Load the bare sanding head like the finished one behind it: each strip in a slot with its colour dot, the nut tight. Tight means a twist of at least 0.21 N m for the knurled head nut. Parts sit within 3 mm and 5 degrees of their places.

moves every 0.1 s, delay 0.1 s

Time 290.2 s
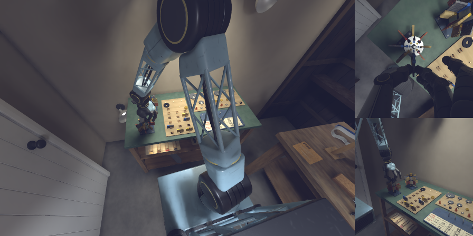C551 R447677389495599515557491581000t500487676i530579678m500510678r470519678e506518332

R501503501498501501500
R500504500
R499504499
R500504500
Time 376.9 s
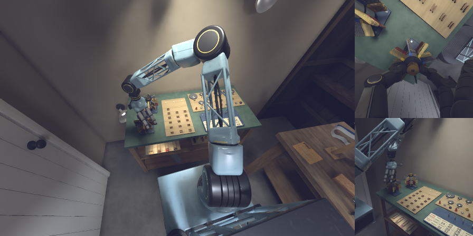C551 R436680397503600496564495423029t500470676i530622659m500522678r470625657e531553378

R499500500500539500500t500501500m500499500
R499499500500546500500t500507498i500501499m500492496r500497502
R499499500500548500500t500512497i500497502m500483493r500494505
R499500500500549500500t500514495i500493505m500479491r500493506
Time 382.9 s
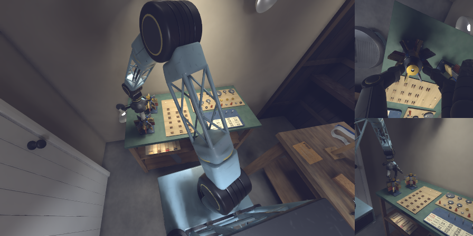C551 R435680398497600505440495580043t500465676i530620661m500532678r470624657e496527342

R500500499499451500500
R500500500500451500500
R500500500500451500500e525509523
R500500499499451500500
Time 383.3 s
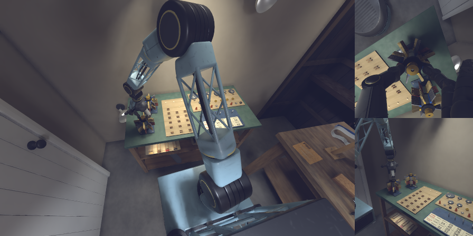C551 R434680398496600502402495520043t500465676i530620661m500532678r470624657e506530350

R501500500499451500500
R500500499500451500500
R500500499500451500500
R501501499500451500500
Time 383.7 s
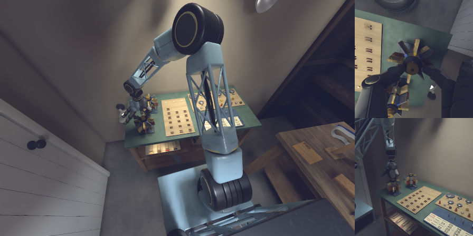C551 R434680397496600498409496458043t500465676i530620661m500532678r470624657e513533357

R501501500499451500500
R501500500499451500500
R501500500500451500500
R501500500500451500500
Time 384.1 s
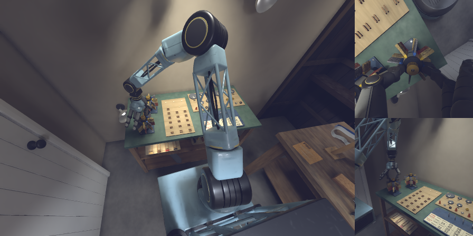C551 R435680397499600495469495405043t500465676i530620661m500532678r470624657e522541367

R501500499500451500500
R500500500500451500500
R501500500500452500500
R501501500500461500500e510515513
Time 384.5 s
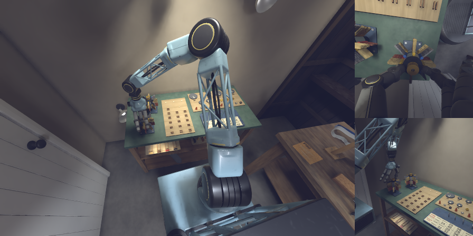C551 R435680397502600495531495405043t500465676i530620661m500532678r470624657e526546372

R500500500500476500500
R500500500500489500500
hold
hold
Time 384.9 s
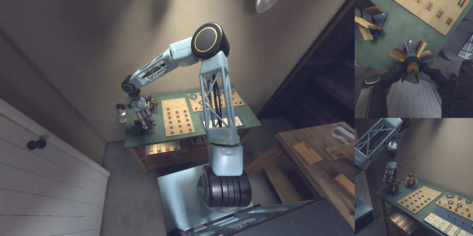C551 R436680397503600496559495420043t500465676i530620661m500532678r470624657e529550376

R500500500500498500500t500502500m500499500
R500500499500495500500t500505500m500495500
R500500500500495500500t500505500
R501500500500495500500t500505500m500495500
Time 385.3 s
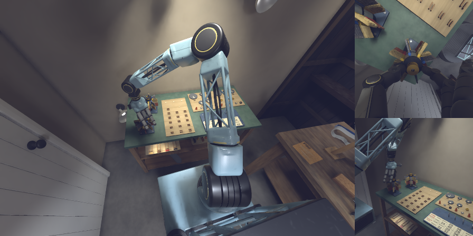C551 R435680397503600496563495423037t500469676i530620661m500529678r470624657e529551376

R500500500500496500500t500505500m500495500
R500500499500497500500t500505500m500495500
Rt500499500m500495500
Rt500499500m500495500
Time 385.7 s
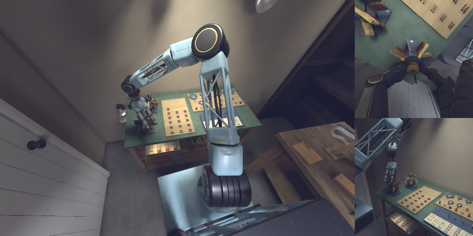C551 R436680397504600496567495426028t500472676i530620661m500523678r470624657e529551376

R501500500500504500500m500495500
R500500500500510500500m500495500
R500500500500525500500t500504499i500504496m500496499
R499500500500539500500t500510497i500502499m500489495r500497502
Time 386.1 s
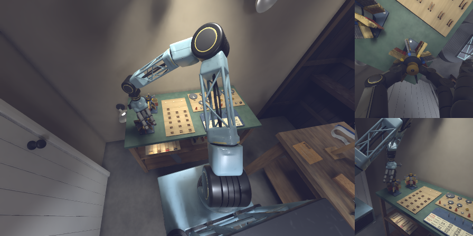C551 R435680397503600496553495415027t500470676i530620661m500521679r470624657e528549375

R499499500500547500500t500515495i500498502m500481492r500493506
R499499499500550500500t500515495i500494505m500479491r500492506e490485486
R499499500500550500500t500515495i500492506m500479491r500492506
R499499500500550500500i500492506r500492506
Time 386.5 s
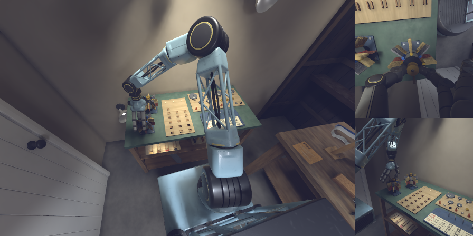C551 R435680397500600495484495401024t500472676i530615665m500520678r470616664e523543369

R499499500500550500500i500494504r500492505
R499499500500550501500i500493504r500492505
R499499500500550501500i500494504r500492505
R499499500500550500500i500494504r500492505
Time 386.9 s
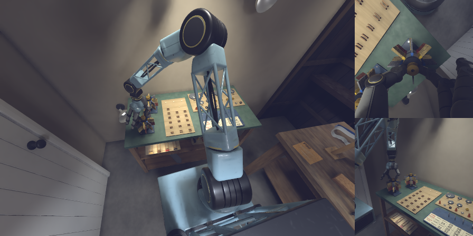C551 R435680397496600497422495438024t500472676i530607671m500520678r470607670e516536361

R499499501500550500500i500494503r500492505
R500499501500550500500i500497501r500492504
R500499501500550500500
R500499501500549500500i500496502
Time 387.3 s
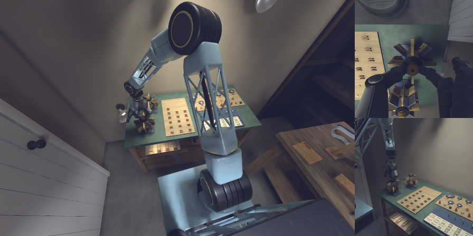C551 R435680398495600500400495497024t500472675i530602673m500520678r470599675e510532354

R500499501500549500500i500494503r500497501
R500499501500548500500
R500499500501549500500
R501499500501550500500i500497501
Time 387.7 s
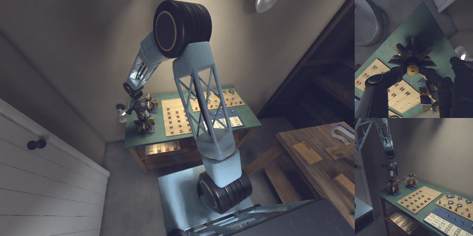C551 R435680398497600503429495570024t500472676i530597676m500520678r470595676e499528344

R501499500500550500500
R501499501500550500500
R501499500500550500500
R501499500501550500500e480500485
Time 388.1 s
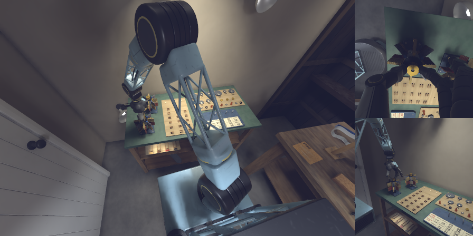C551 R435680398500600505495495600024t500472675i530594676m500520678r470595676e489527336

R501500500501550500500
R501500500500550500500
R501500500500550500500
R501499499500551499500
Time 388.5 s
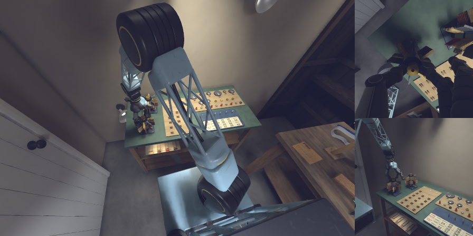C551 R436680398503600503563496577024t500472675i530594676m500520678r470595676e481528331

R501499499501552499500
R501499499501552499500
R501499499501552500500
R501499499500552500500
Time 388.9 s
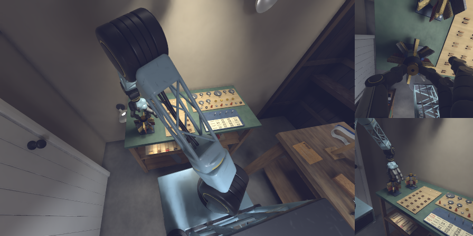C551 R436680398505600501599495512024t500472675i530594676m500520678r470595676e473531325

R500499499500552500500
R500499499500552499500
R500499499500550499500
R500499499500542500500
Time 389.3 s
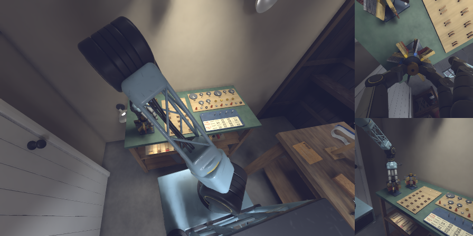C551 R436680398504600497581495441024t500472675i530594676m500520678r470595676e465534320

R500499500500528500500
R500499500500514499500
R500499500500505499500
hold
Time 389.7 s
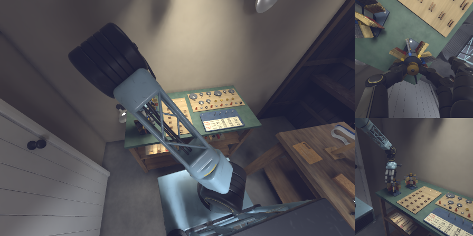C551 R436680397503600496562495422024t500473675i530594676m500520678r470595676e463535318

hold
R500499500500501500500t500509498m500487495
R500499500500502500500t500501500m500498500
R501499500500498500500t500499500m500501500
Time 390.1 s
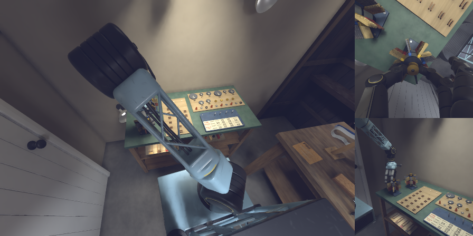C551 R436680398503600496561495421025t500472676i530594676m500521678r470595676e463535318

R501499500499490500500
R501499500499475499500t500499499m500500499
R501500500500461500500m500501500
R500500500500453500500t500496500m500504500
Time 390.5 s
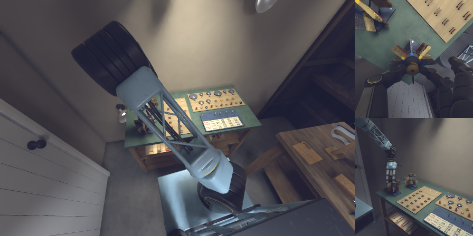C551 R436680397505600497583494445028t500470675i530594676m500522678r470595676e466534320

R501499501500450500500t500492500i500514493m500511500r500514493
R501499501500448500500t500491500i500520489m500511500r500517491
R500499501500448500500t500495500i500523486m500507500r500517490
R500500500500449500500t500499500i500516489m500502500r500516489e521493514
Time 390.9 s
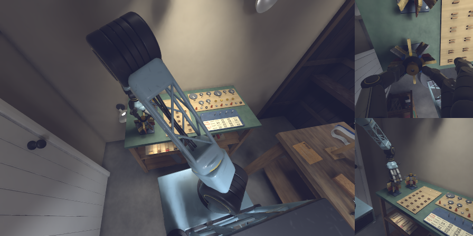C551 R436680398506600501598494517047t500462676i530612667m500533678r470610668e472531325

R500501501500449500500t500503500i500511491r500514490
R500500501500448500500i500506494r500510492
R499499501500448501500i500504496r500505495
R499499500500449500500r500502498
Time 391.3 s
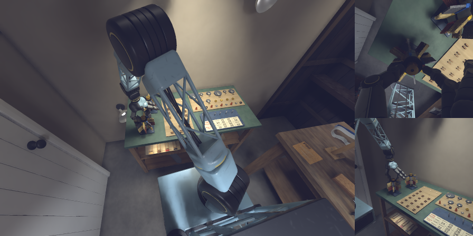C551 R436680399504600505559494580044t500465676i530623658m500533678r470621660e481528331

R500500500500450500500r500505496
R500500500499451500500r500505496
R499499500499451500500
R499499501500451500500
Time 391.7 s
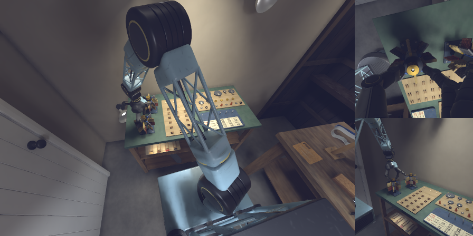C551 R435680398500600505490495599044t500465676i530624657m500533678r470624657e490527337

R499499500500451500500i500501500
R500500499499451500500
R500500499499451500500
R500500499500451501500
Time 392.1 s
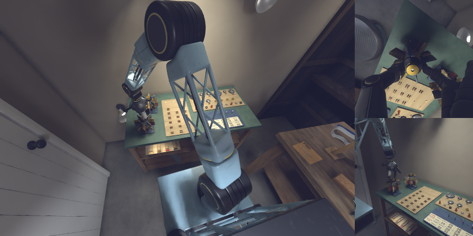C551 R435680398497600504427495568044t500465676i530625657m500533678r470623658e499528344

R500500499500451501500
R501500499499451500500
R500500500499451500500
R500500500500451500500
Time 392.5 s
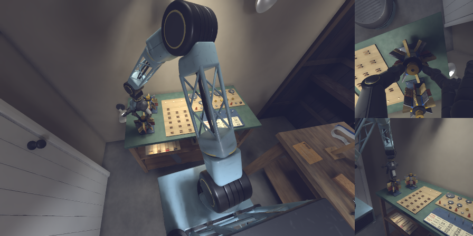C551 R435680398495600500400495502044t500465676i530625657m500533678r470623658e508531352

R500500499500451500500
R500500499500451500500e521514522
R501500499500451500500
R502500500500451500500
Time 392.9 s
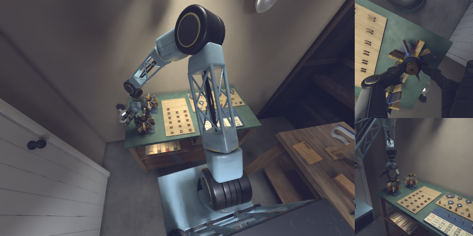C551 R435680397496600497418495442044t500465676i530625657m500533678r470623658e515534359

R501500499500451500500
R500501500500451500500
R501501500500451500500
R501500500500451499500
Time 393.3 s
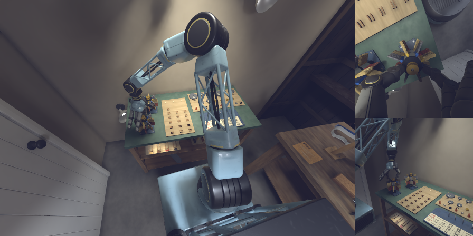C551 R435680397499600495486495401044t500465676i530625657m500533678r470623658e523542368

R501500500500451499500
R500500500500452500500
R501500500500462500500e511516514
R500500500500476500500
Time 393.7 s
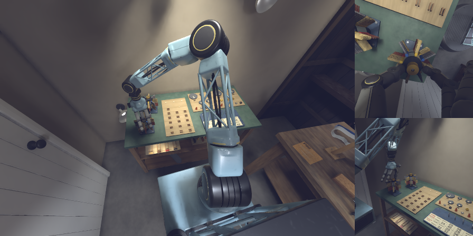C551 R435680397503600496550495414044t500465676i530625657m500533678r470623658e528549375

R500501500500489500500
R500500500500496500500
hold
hold
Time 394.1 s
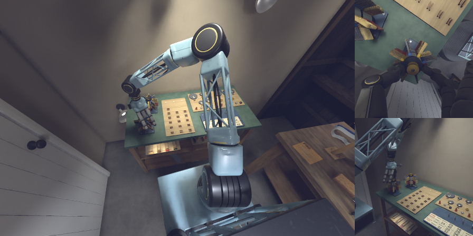C551 R436680397503600496559495420044t500465676i530625657m500533678r470623658e529551376

hold
R500500499500498500500t500503500m500496500
R500500500500496500500t500504500m500495500
R500500500500495500500t500504500m500495500
R500500500500495500500t500504500m500495500
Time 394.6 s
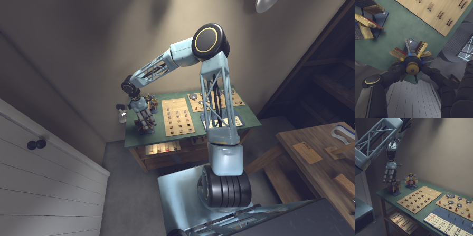C551 R436680397503600496562495422038t500468676i530625657m500529678r470623658e529551376

R500500500500496500500t500504500m500495500
R500500500500497500500t500504500m500495500
R500499500500498500500t500504500m500495500
Rt500499500m500495500
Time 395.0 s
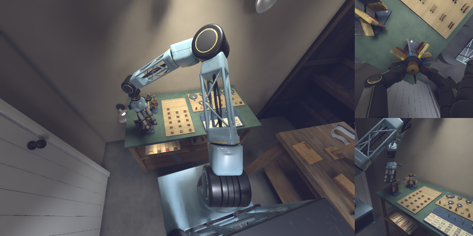C551 R436680397504600496566495425030t500471676i530625657m500524678r470623658e529551376

R501500500500504500500m500495500
R500500500500511500500t500503499m500497499
R500500500500525500500t500509498i500496503m500490496r500499501
R499500499500539500500t500515496i500493506m500482493r500495504
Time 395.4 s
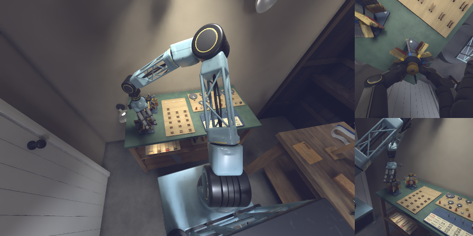C551 R435680397503600496558495419027t500471676i530625657m500521678r470623658e528550375

R499499499500547500500t500515495i500493506m500479491r500491507
R499499499500549500500t500515495i500492506m500479491r500491507
R499499500500550500500i500492506r500492506
R499499500500550501500i500492506r500492505
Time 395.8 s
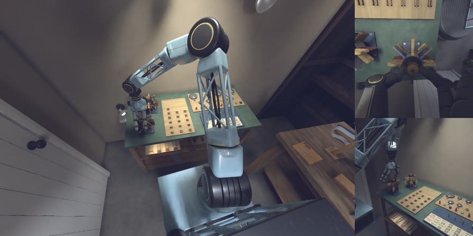C551 R435680397500600495493495400024t500473675i530616664m500520678r470615665e523542368

R499499500500550501500i500492505r500492505
R499499500500550500500i500492505r500492505
R499499500500550500500i500492505r500492505
R499499500500550500500i500492505r500492504
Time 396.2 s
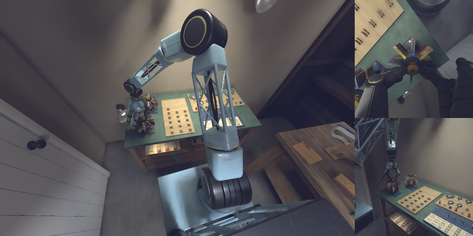C551 R435680397497600496435495424024t500473675i530607670m500520678r470606670e518537362

R499499501500550500500
R499499501500550500500
R500499501500550500500r500496502e483490482
R500499501500549500500
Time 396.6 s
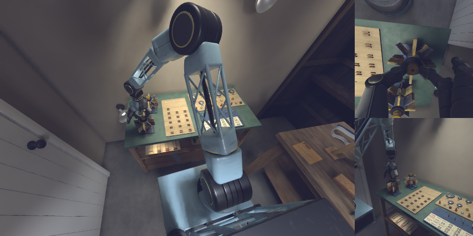C551 R435680398495600500400495497024t500473675i530600675m500520678r470598675e508531352

R500500501500549500500
R500500501501549500500
R501500501501549500500
R501500501500549500500
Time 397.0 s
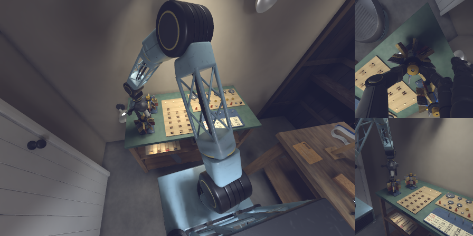C551 R435680398496600503423495564024t500473675i530599675m500520678r470595676e499528344

R501500501500550500500
R501500501500550500500
R501500500501550500500
R501500500500550500500
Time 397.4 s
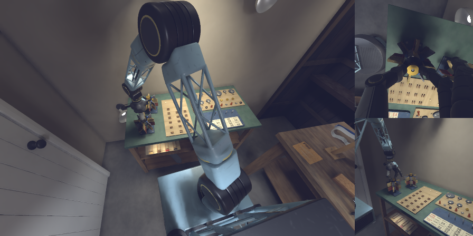C551 R435680399499600505486495599024t500473675i530599675m500520677r470595676e490527337

R501500500500550500500
R501500500500550500500
R502500500501550499500
R502500500500550499500
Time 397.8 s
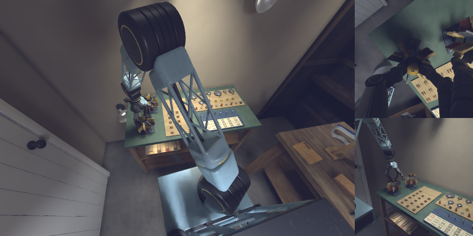C551 R436680398503600504556495583024t500473675i530599675m500520677r470595676e481528330

R501500499500551500500
R501500499500552500500
R501500499500553499500e483506489
R501500499500553499500
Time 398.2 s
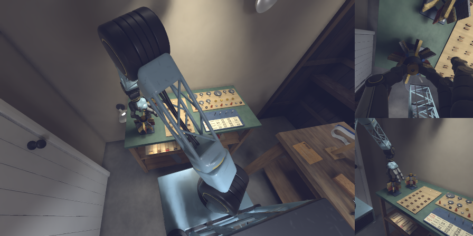C551 R436680398505600501598495522024t500473675i530599675m500520677r470595676e473531325

R501499499500552500500
R500499499500551500500
R500500499500549500500
R500499499500542499500
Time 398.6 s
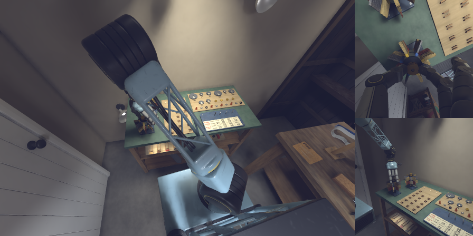C551 R436680398504600497585495448024t500473675i530599675m500520678r470595676e466533320

R500499499500528499500
R500499499500514500500
R501499500500505500500
hold
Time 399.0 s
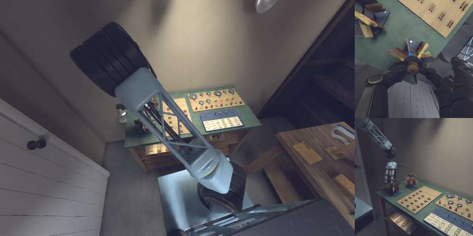C551 R436680397503600496562495421024t500473675i530599675m500520677r470595676e463535319

hold
R500499499500501500500t500509498m500487496
R500499499500502500500t500502500m500498500
R500500499500498500500t500499500m500501500
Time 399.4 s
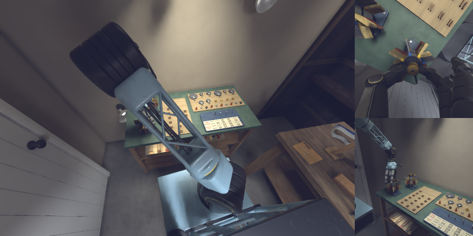C551 R436680397503600496561495421024t500473675i530599675m500520678r470595676e463535318

R500500500500491500500
R501500500500477500500t500499499m500501499
R501500500500464500500
R501500501500454500500t500496500m500504500
